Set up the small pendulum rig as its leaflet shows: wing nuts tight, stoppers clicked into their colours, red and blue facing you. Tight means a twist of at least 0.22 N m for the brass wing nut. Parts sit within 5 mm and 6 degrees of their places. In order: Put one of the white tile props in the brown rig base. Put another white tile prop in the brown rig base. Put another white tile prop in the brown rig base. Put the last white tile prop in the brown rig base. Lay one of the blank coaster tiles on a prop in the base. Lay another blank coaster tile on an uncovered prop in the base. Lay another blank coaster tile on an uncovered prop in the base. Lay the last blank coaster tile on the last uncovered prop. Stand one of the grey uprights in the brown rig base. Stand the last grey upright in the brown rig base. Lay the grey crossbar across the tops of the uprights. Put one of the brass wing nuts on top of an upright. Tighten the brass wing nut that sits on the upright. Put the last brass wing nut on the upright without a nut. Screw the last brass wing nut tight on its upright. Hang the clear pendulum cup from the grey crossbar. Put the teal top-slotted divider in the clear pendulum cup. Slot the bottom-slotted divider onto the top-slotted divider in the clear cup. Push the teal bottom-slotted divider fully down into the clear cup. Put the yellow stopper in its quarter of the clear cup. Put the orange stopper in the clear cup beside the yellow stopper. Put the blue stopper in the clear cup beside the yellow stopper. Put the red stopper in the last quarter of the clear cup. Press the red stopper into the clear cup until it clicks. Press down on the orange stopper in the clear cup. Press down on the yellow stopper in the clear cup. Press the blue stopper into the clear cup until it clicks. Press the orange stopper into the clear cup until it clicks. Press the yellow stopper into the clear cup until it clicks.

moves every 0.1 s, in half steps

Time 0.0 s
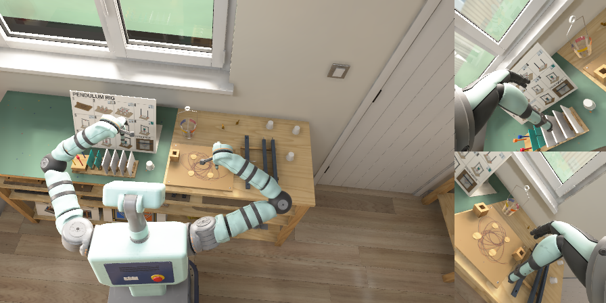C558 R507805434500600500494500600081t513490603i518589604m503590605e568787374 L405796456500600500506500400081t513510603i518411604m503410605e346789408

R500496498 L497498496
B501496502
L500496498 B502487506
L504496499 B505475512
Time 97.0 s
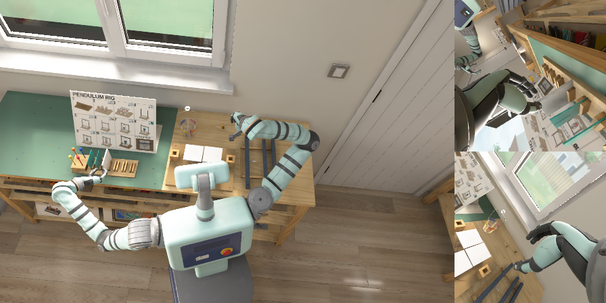C558 R525767448496599516472484595050t513508605i520570605m505571606e597764432 L370849436505534594400500505017t512476604i520446605m505446605e392863356

hold
hold
hold
hold
hold
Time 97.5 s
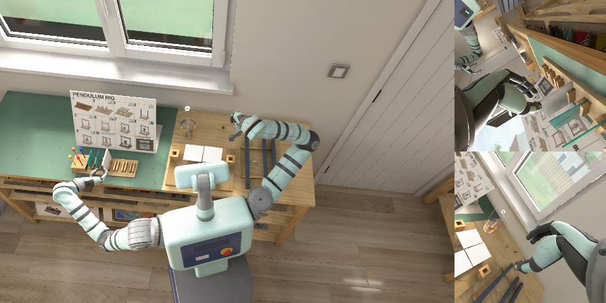C558 R524767448496599516472484595050t513508605i520570605m505571606e597764432 L370849436505534594400500506017t512476604i520446605m505446605e393864356

hold
L504496499
hold
hold
hold
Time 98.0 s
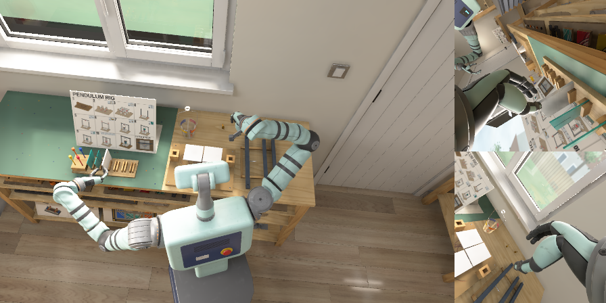C558 R525767448496599516472484595050t513508605i520570605m505571606e597764431 L371849436505534594400500506017t512476604i520446605m505446605e393864356

L504502514500500498500
L508508527
L506510529
L504508528e511500533
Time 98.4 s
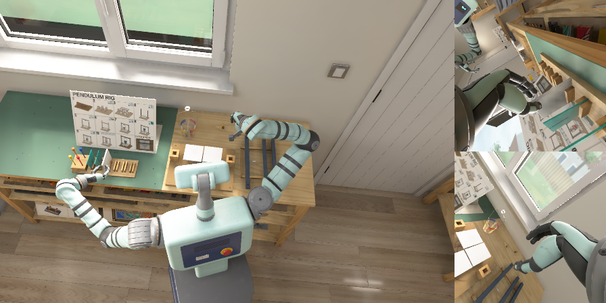C558 R525767448496599516472484595050t513508605i520570605m505571606e597764432 L371851442506534594400501506017t512476604i520446605m505446605e394864360

L504506526e511500533
L503504522
L504502512
hold
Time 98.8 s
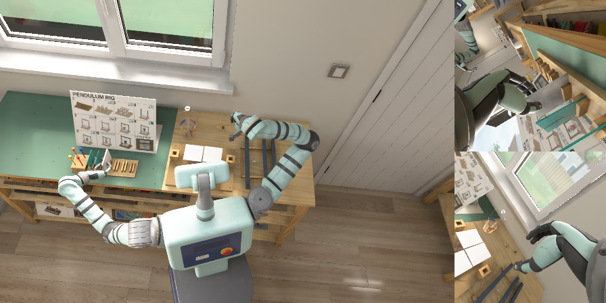C558 R525767448496599516472484595050t513508605i520570605m505571606e597764431 L372853446506534594400501506017t512476604i520446605m505446605e396864365

hold
L500498498
Lt500495500i500505500m500505500
hold
Li500506500m500505500
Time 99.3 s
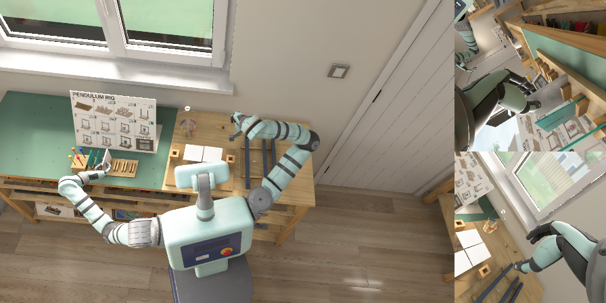C558 R525767448496599516472484595050t513508605i520570605m505571606e597764431 L372853446506534594400501506010t512472604i520450606m505449605e396864365

Lt500496500i500506500m500505500
Lt500496500i500506500m500505500
Lt500496500i500506499m500505500
Lt500499500i500503499m500501500
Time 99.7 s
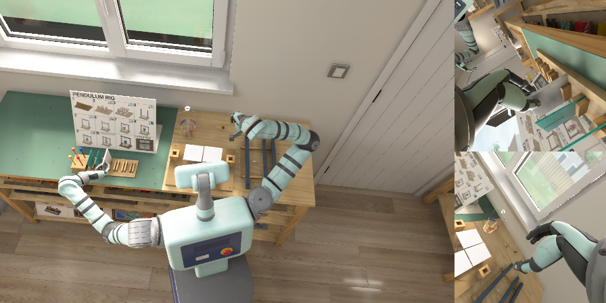C558 R525767448496599516472484595050t513508605i520570605m505571606e597764431 L372853446506534594400501506003t512470605i521455606m505454606e396864365

Lt501494498i499504499m500501499
Lt501489496i498505498m500503498
Lt501488495i498506497m500504497
Lt501489496i498507497
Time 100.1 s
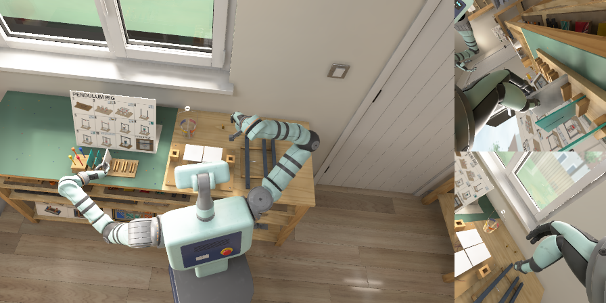C558 R525767448496599516472484595050t513508605i520570605m505571606e597764431 L372853446506534594400501506002t513469604i520455606m506454605e396864365

hold
L502496498
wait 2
L502474498
L502450498500500498500
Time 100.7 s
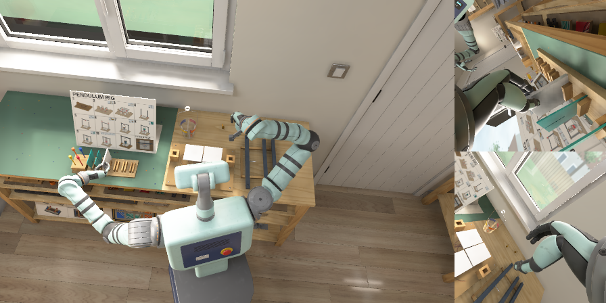C558 R524767448496599516472484595050t513508605i520570605m505571606e597764431 L372851446506534594400501506002t513469604i520455606m506454605e395864365

L504440497493496493500
L506438497486490488500
L508444499480486485500e476476503
L508448499475484481500e476476503
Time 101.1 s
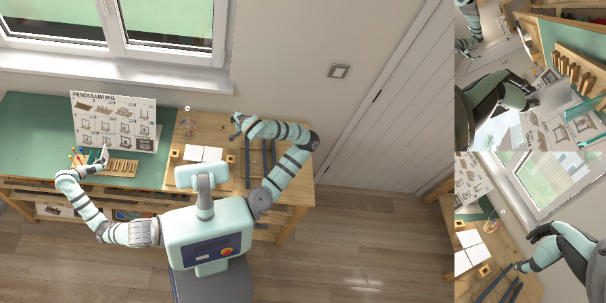C558 R524767448496599516472484595050t513508605i520570605m505571606e597764431 L373839446502544590400509498001t512469604i520456606m506454605e389859365

L512450498475484479500
L514454498475484479500
L516454496473482480500
L518456495473482482500
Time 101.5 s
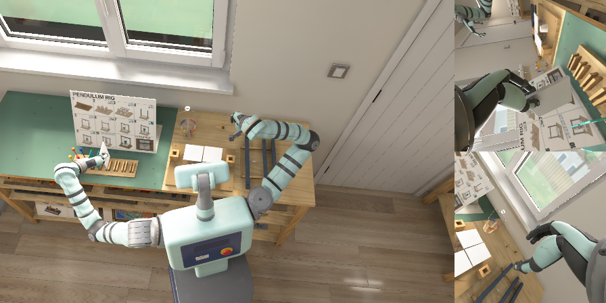C558 R524767448496599516472484595050t513508605i520570605m505571606e597764431 L375830446499561579404522482001t512469604i520456606m506454605e383852363

L519458495475482481500
L519458495475482481500
L521460495473482482500
L523462495473482482500e476460502
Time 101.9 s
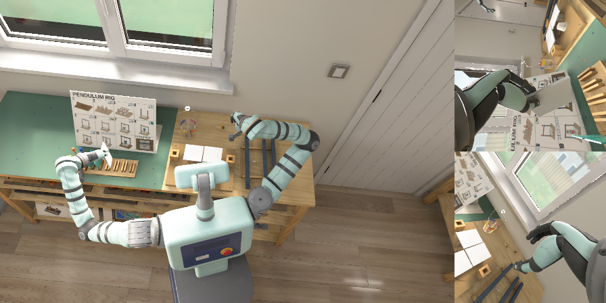C558 R524767448496599516472484595050t513508605i520570605m505571606e597764431 L379822445498577564412529463001t512469604i520456606m506454605e376844361

L525464494473482482500
L527466494473482482500t503490497
L529468494473480482500
L530468496473480484500
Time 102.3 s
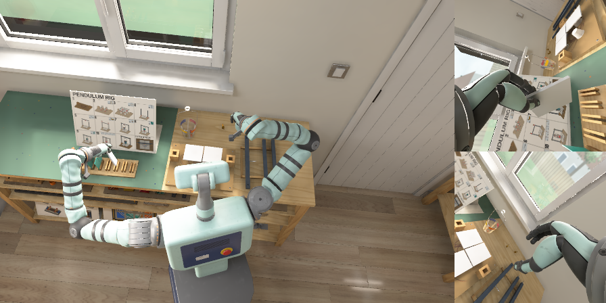C558 R524767448496599516472484595050t513508605i520570605m505571606e597763431 L385816443501588547423531444002t513469604i520456606m506454605e370833360

L530470496473480484500
L531472493473480484500
L533474493473480484500
L536476495473480484500e489452508
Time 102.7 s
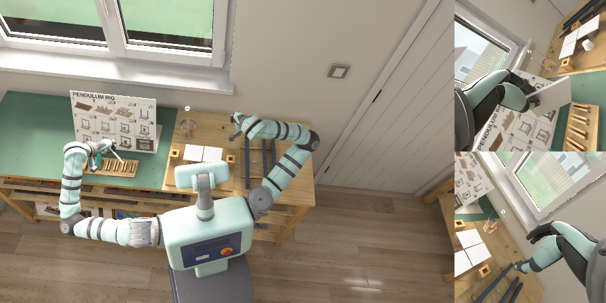C558 R524767448496599516472484595050t513508605i520570605m505571606e597763431 L392810442507596527437525427002t513469604i520456606m506454605e366821359

L536478495473480484500
L536480495475480483500
L536480497475480483500
L538482496473480484500
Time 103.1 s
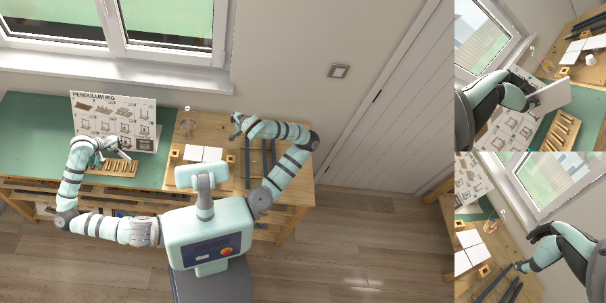C558 R524767448496599516473484595050t513508605i520570605m505571606e597764431 L400807441516598509452516414002t513469604i520456606m506454605e364810361

L540484494473478484500
L540488494473478484500
L540490496474478486500
L540492498474478486500
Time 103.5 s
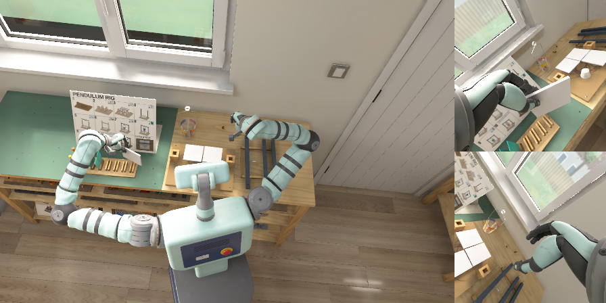C558 R525767448496599516473484595050t513508605i520570605m505571606e597764431 L409805440527596492469501405002t513469604i520456606m506454605e365801363

L540494498473478484500
L540496498473478484500
L540496496476478485500
L540498498476478485500
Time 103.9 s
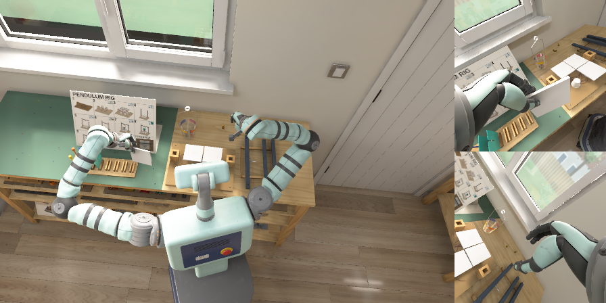C558 R525767448496599516473484595050t513508605i520570605m505571606e597764432 L418804439541589479485484403002t513469604i520456606m506454605e366796368

L542502498474478486500
L542506498474478486500
L542508498474476486500
L540508500476476485500
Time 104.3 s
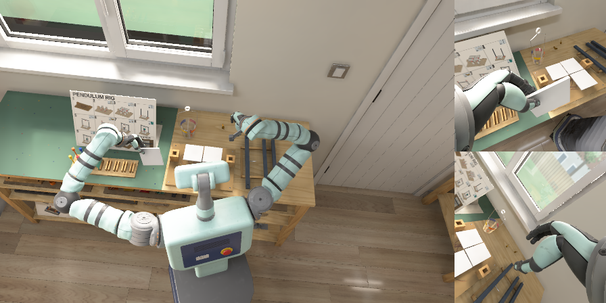C558 R525767448496599516473484595050t513508605i520570605m505571606e597764431 L428806439554578470499464407002t513469604i520456606m506454605e367794373

L540510500476476485500
L540514500476476485500
L540516498476476485500
L540516498476476485500
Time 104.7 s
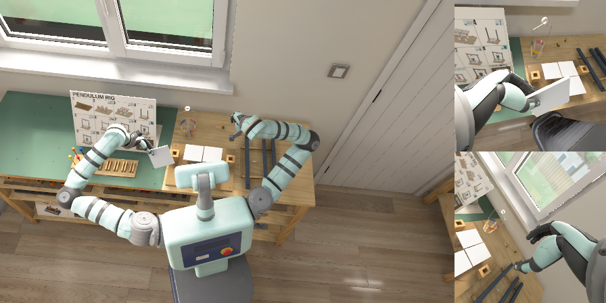C558 R525767448496599516472484595050t513508605i520570605m505571606e597764431 L437809439568565467510447416002t513469604i520456606m506454605e369794376

L538520500476476485500e507516521
L538524500476476485500
L536526501476476485500
L536528501476474485500
